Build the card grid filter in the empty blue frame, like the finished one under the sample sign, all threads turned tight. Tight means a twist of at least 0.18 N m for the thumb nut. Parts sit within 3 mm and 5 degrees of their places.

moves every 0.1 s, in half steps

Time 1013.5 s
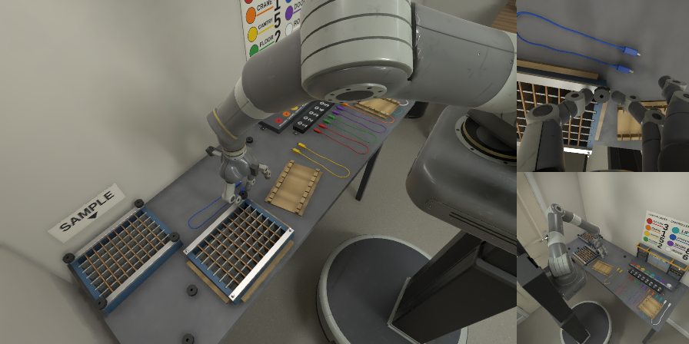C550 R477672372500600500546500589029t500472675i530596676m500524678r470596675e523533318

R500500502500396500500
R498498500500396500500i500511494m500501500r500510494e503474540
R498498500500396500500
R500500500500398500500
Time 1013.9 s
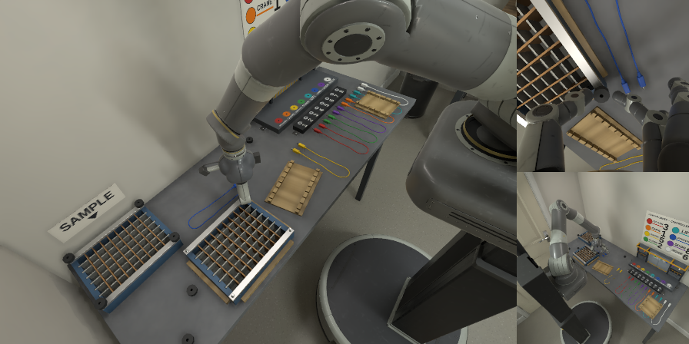C550 R477672372500600500467500594031t500472675i530609669m500526678r470608669e523527328

R500500502500398500500i500508494r500508494
R500498500500396500500i500507494r500508495
R500498498500396498500
R500500498500398498500i500504497r500503498
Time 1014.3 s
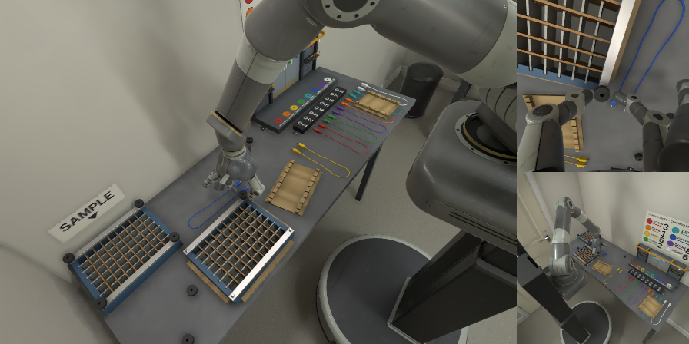C550 R477672372500600500408500540031t500472675i530616663m500526678r470618663e525522340

R500500500500398500500t500499500i500505496m500501500r500503497e507488542
R502500500500396500500i500505496r500505496
R502500498500396500500i500505496r500507494
R500500500500398500500i500504497r500507494
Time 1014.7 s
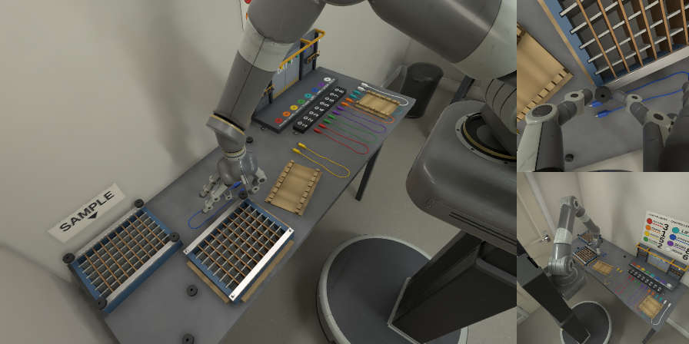C550 R476672372500600500408500460033t500471675i530622659m500527678r470620662e526520350

R502500500500398498500
R502500500500398498500r500503497
R500500500500398500500e509498537
R500500500498396500500r500503498
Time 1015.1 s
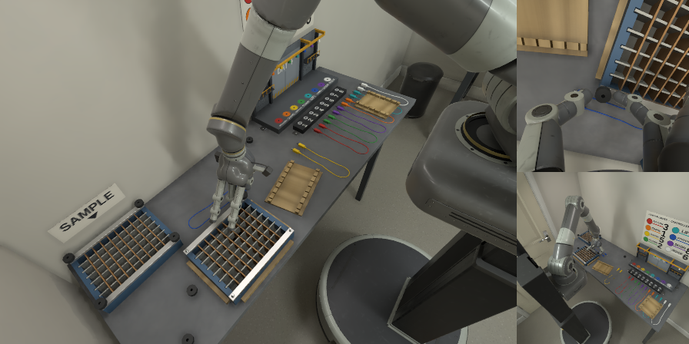C550 R477672371500600501466501406033t500471675i530624657m500527678r470622660e528519359

R502500500500396500500r500504496
R502500502500398500500r500503497
R502500500500398500500r500501499e509502537
R502500500500404500500
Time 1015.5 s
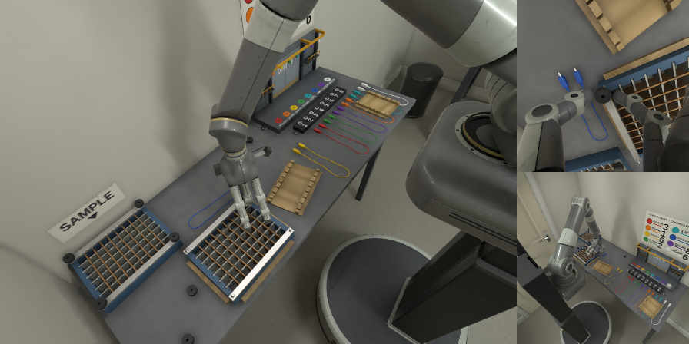C550 R477672372500600500545501411033t500471675i530624657m500527678r470625656e531519369

R502500500500442500500
hold
R500500500500500500500
hold
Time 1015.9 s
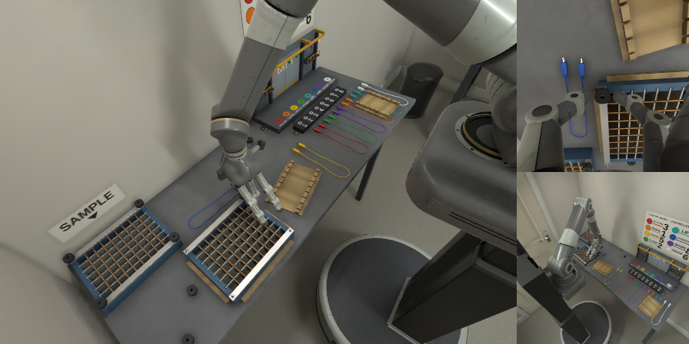C550 R477672372500600501567501426033t500471675i530624657m500527678r470625657e531520371

Rt500503500m500496500
Rt500504500m500495500
hold
Rt500504500m500496500
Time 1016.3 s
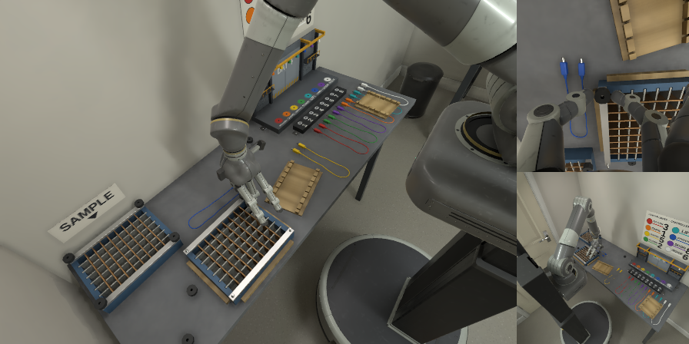C550 R477672372500600501567501425026t500474675i530624657m500523678r470625657e531520371

Rt500499500m500499500
Rt500504499i500498502m500492497r500497502
Rt500510497i500493506m500483494r500493506
Rt500515495i500493506m500478491r500493506
R500498500500506500500i500492506r500492506
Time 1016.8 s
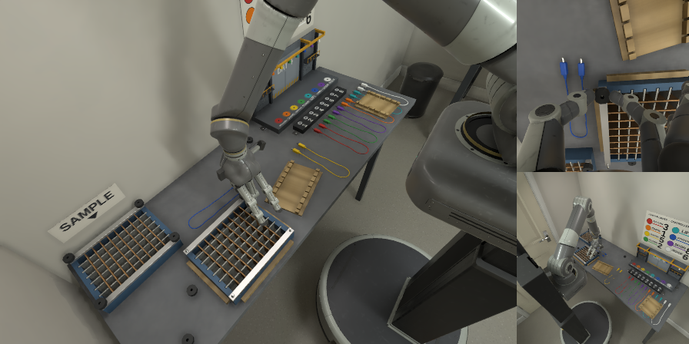C550 R477672372500600501567501425021t500475675i530619662m500520677r470619661e531520371

R500498500500544500500t500515495i500492506m500478492r500492506
R498500500500584500500i500492506r500492506
R498498500500598500500i500492505m500478491r500492505e489496461
R498498500500600500500i500492505r500492505
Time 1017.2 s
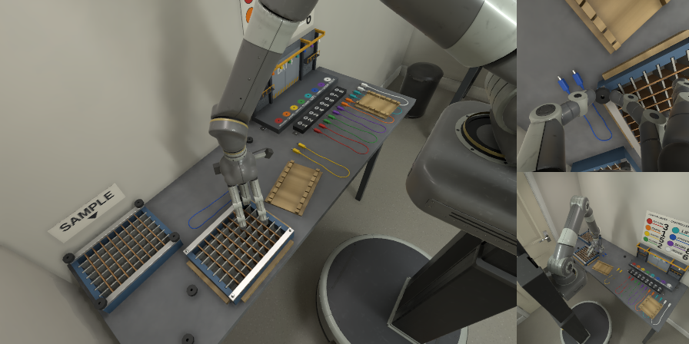C550 R477672371500600500519500402021t500476675i530610668m500521678r470610668e530519366

R498500500500602500500i500492505r500492505
R500500500500602500500i500492505r500492505
R498500502500600500500i500493504r500492504e490502455
R498500502500600500500
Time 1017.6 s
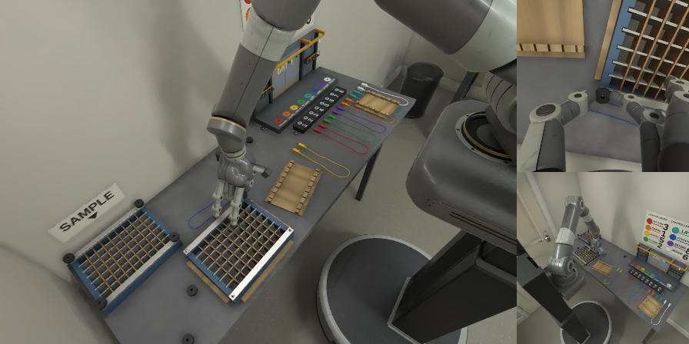C550 R477672371500600500443500418021t500476675i530601674m500521678r470600674e527519356

R500498502500600500500
R500498502500600500500i500498500r500497501
R500500502500600500500
R500500502502600500500i500498501
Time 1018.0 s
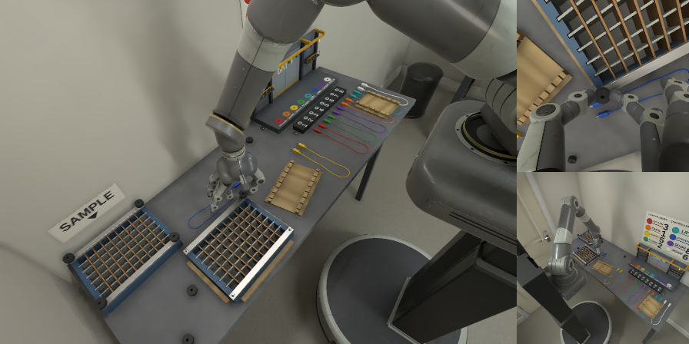C550 R476672372500600500401500483021t500476675i530597675m500521678r470596676e526521348

R502500504502600500500i500497501e494512448
R502500504500602500500
R502498504500600500500
R504500504500600500500
